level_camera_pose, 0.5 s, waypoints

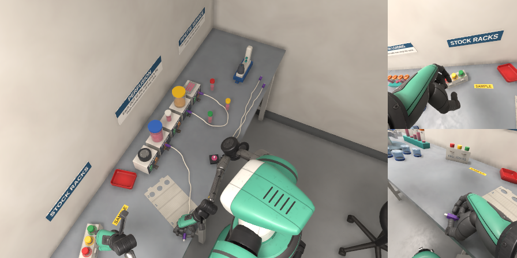R -88 1590 431, -6 89 -45, -99 1 14, 9, tips 18 30 106, 18 64 108, 6 43 74, -10 40 66, -22 39 59. L -370 1331 378, 2 93 37, 100 0 -5, 16, tips 17 -25 106, 17 -69 107, 6 -44 74, -10 -41 66, -21 -39 60. Base. Camera 1594, -2 83 55, 100 3 0
R478897358494589455401501514009t500500500i500500500m500500500r500500500l500500500 L408833345502593537600500495016t500500500i500500500m500500500r500500500l500500500 B500500500

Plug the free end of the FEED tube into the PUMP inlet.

R478899358494589455401501514000t502517491i503482490m500500498r500500498l501501499
